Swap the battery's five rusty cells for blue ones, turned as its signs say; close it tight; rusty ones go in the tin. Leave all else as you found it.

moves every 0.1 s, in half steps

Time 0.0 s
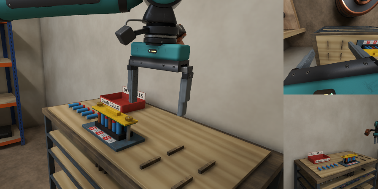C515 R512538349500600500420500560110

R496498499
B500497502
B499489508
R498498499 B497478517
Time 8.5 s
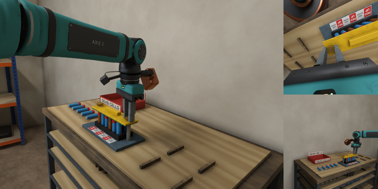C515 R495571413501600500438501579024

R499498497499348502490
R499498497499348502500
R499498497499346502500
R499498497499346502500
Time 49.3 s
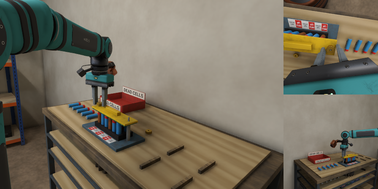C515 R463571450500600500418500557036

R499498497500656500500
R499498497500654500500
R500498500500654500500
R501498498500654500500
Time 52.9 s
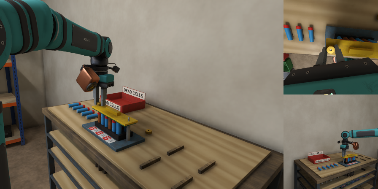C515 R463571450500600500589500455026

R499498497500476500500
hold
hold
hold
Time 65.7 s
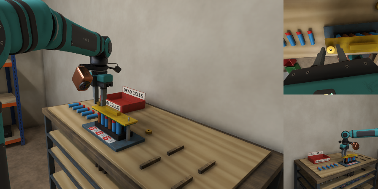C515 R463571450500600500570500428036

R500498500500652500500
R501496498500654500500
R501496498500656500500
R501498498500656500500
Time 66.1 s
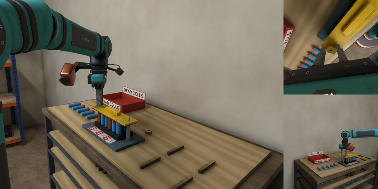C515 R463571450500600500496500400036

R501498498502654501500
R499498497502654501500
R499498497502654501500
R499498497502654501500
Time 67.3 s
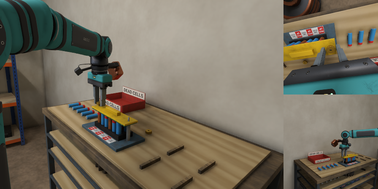C515 R463571450500600500439500579036

R501496498500656500500
R501496498500654500500
R498496499501654498500
R498498499501654498500
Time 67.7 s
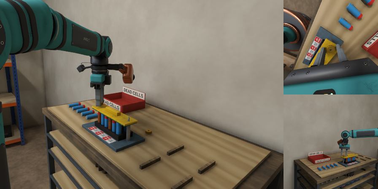C515 R463571450500600500516500599036

R498498499500654500500
R501498498500654500484
R501498498500598500500
R501498498498510499500
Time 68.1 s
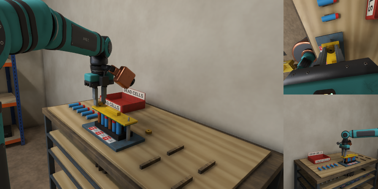C515 R463571450500600500576500565026

R501498498498428499500
R501498498500376500492
R501498498500356500500
R501498498500348500500
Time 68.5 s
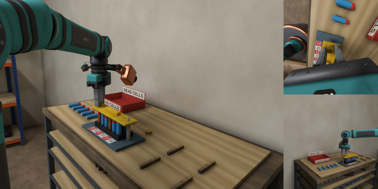C515 R463571450500600500527500596026

R501498498500346500500
R501498498500346500500
R501498498500346500500
R501498498500346500500
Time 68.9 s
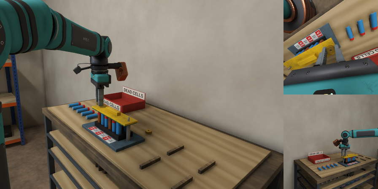C515 R463571450500600500448500586026

R501498498500346500500
R500498500500346500500
R500498500500346500500
R500498500500346500500
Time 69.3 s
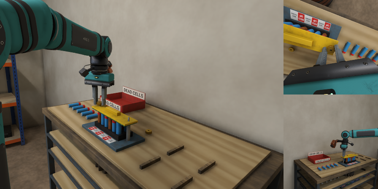C515 R463571450500600500402500521026

R500498500500344500500
R500498500500344500500
R500498500500344500500
R498498499500346500500
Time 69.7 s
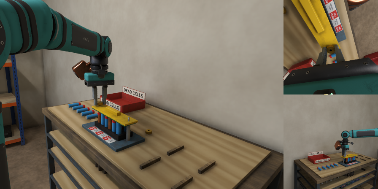C515 R463571450500600500418500443026

R498498499500346500500
R498498499500346500500
R498498499500346500500
R498498499500346500500
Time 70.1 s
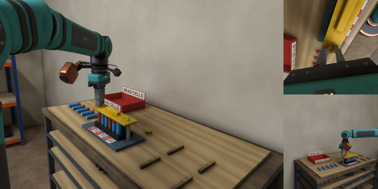C515 R463571450500600500484500401026

R498498499500346500500
R498498499500346500500
R499498497500344500500
R499498497500344500500
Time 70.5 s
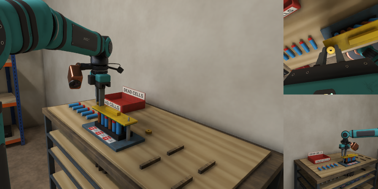C515 R463571450500600500561500421026

R499498497500358500500
R499498497500400500500
hold
hold
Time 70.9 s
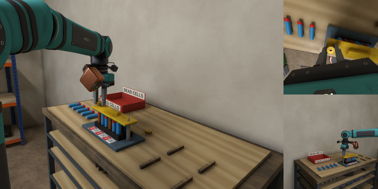C515 R463571450500600500593500462026

hold
R499498497
R499498497500498500500
hold
hold
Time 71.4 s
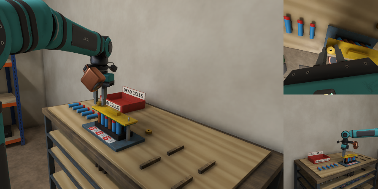C515 R463571450500600500593500464026

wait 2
R499494497
R499492497
R499488497
R499488497
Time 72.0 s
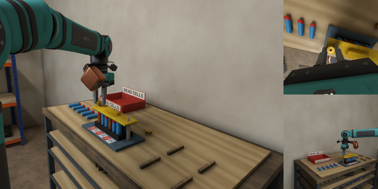C515 R463570450500600500593500464026

hold
hold
hold
R501476498
R502454501500504500500
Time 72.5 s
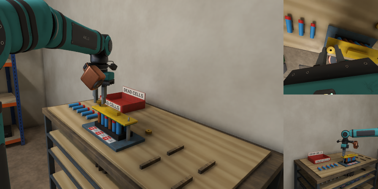C515 R463569450500600500593500464026

R509438511500520500500
R521438525500542500500
R536456545500572500500
R551476560500594500500
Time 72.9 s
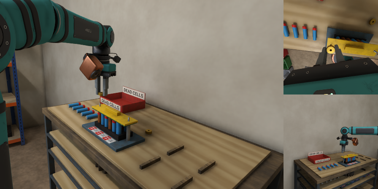C515 R465560453500600500586500449026

R558502570500612500500
R562524576500620500500
R562566576500620500500
R559606573500614500500
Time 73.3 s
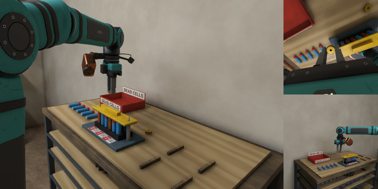C515 R474563465500600499542500409026

R547640558503594499500
R536652540503568499500
R520638523503540499500
R510610509
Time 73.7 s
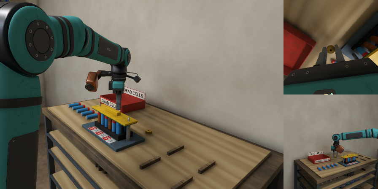C515 R481584473500600500500500400026

R502568501500508500500
R499534497
hold
hold
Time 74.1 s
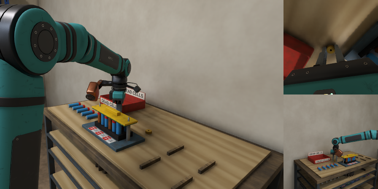C515 R481593473500600500497500400026

hold
hold
R501498498500500500511
hold
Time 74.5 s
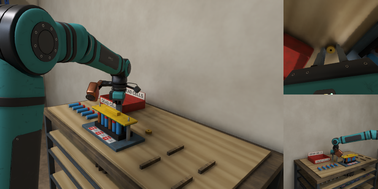C515 R481593473500600500497500400037

hold
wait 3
R498480499
R499458497
R499422491502506501500
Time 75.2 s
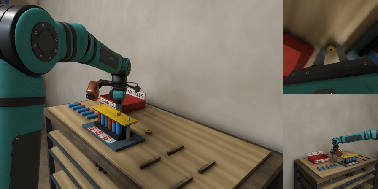C515 R481592473500600499497499400037

R499392477502512501500
R496370444500532500500
R495364408500550500500
R491384374500570500500
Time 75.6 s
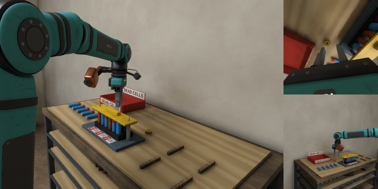C515 R481575467500600500484500401037

R490410350500584500500
R490446342500590500500
R491472346500588500500
R492490370500574500500
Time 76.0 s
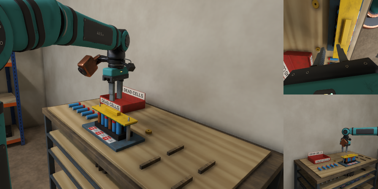C515 R480563445500600500443500418037

R493496400500556500500
R494498438498536499500
hold
hold
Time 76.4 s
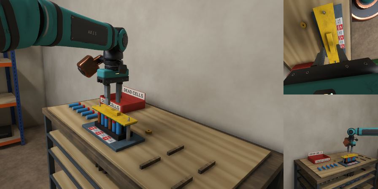C515 R479563432500600500425500434037

R500498494500502500500
hold
hold
hold
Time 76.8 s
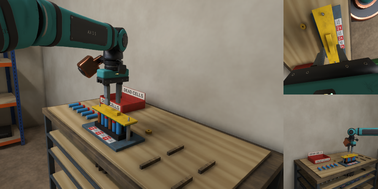C515 R479563432500600500424500435037

hold
R501514498
R501530498
R501546498
R499550497
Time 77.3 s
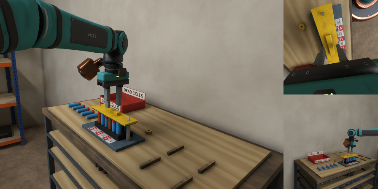C515 R479567432500600500424500435037

R499538497
hold
hold
hold
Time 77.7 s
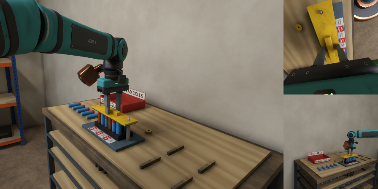C515 R479572432500600500424500435037

hold
R501498498500498500471
hold
hold
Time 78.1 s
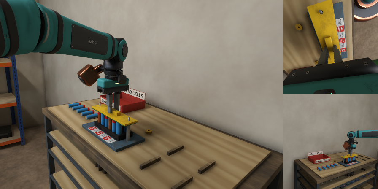C515 R479572432500600500424500434017

hold
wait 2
R499478497
R499456497
R501430498
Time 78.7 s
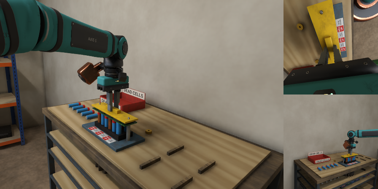C515 R479569432500600500425500434017

R506416494
R532428478
R560450460
R599474436
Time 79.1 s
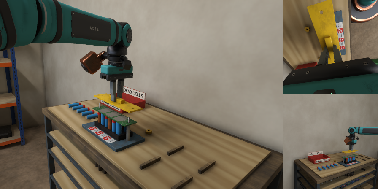C515 R484559428500600500425500434017

R627488420
R646494407
R656498402
R659498398
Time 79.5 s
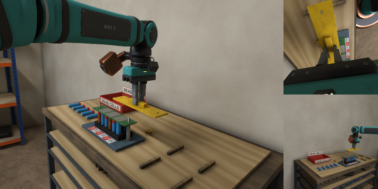C515 R506558415499600501425500434017

R661500399
R661508399
R659522398
R649556404
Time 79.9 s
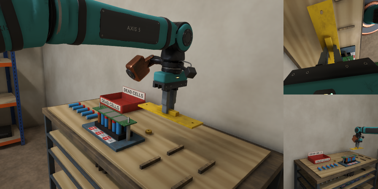C515 R530560401499600501425500434017

R633592415
R599628436
R563642459
R530630478
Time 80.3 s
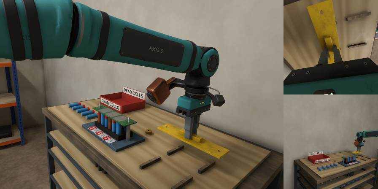C515 R545578391499600500425499434017

R510604488
R502564494
hold
hold
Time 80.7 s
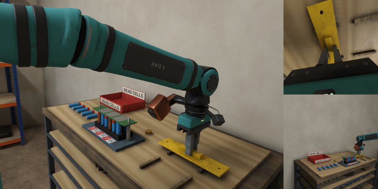C515 R546588391500600500425500434017

hold
R498500499
hold
hold
hold
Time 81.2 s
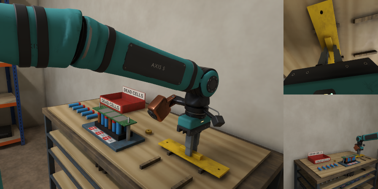C515 R546589391500600500425500434017

R498496499500500500519
hold
hold
hold
hold
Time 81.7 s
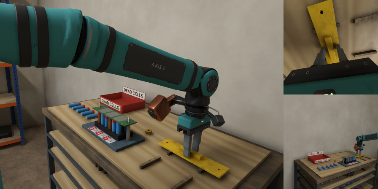C515 R546589391500600500425500434036

hold
R491476503
R476448509
R444408531
R409378551500500500533
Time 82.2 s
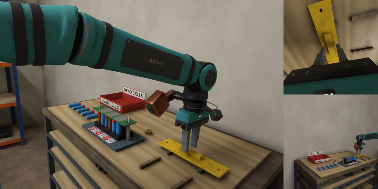C515 R544583392500600500424499434036

R375374574
R351390588
R337426594
R332458597502500501500
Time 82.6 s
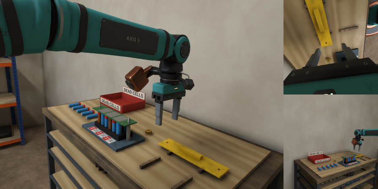C515 R524566405500600499425500434069

R331484599
R331498599
R333508599
R339514595
